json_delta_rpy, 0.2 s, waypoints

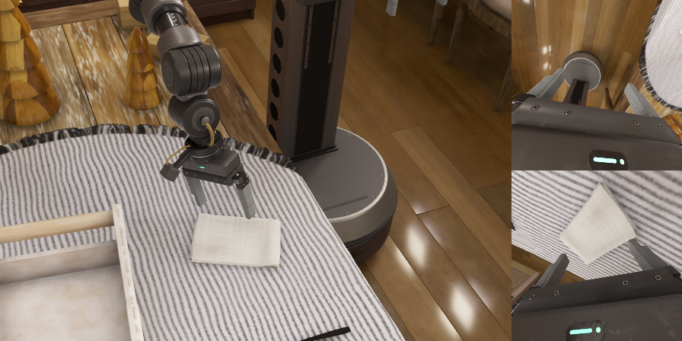R 584 -555 84, 24 18 -95, -81 -51 -30, 110. L 448 -89 351, 0 0 -100, 0 -100 0, 110. Camera 1446 -900 1037, -66 31 -68, 40 92 3

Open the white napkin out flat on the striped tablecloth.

{"right": {"position": {"x": 4.7, "y": -12.9, "z": 6.9}, "rotation": {"roll": -7.9, "pitch": 1.7, "yaw": 10.9}}, "left": {"position": {"x": 0.0, "y": -0.1, "z": 0.9}}}
